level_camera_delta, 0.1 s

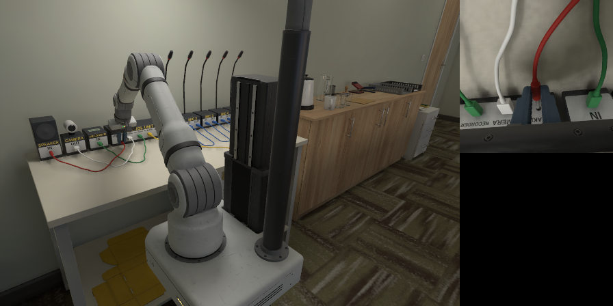R -495 455 1208, -27 90 33, -78 0 -63, 12. Base. Camera 1301, 1 38 92, 100 -3 0

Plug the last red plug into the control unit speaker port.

R494501506500500500488
